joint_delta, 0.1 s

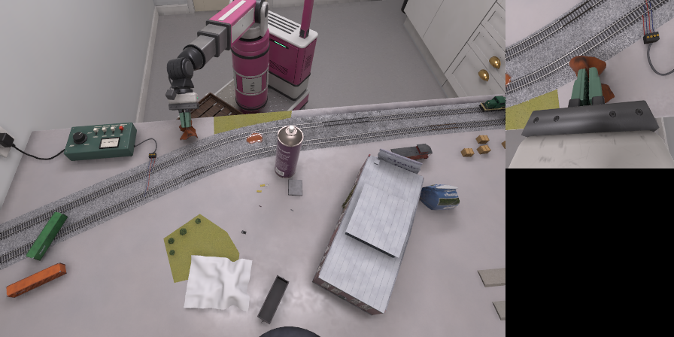R joints -21 104 78 101 20 -59 154, 689 352 70, 54 52 -66, 70 -72 1, 4. Camera 1014 952 832, -38 -34 -86, -64 77 -2

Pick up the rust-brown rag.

R472520501501505479502496
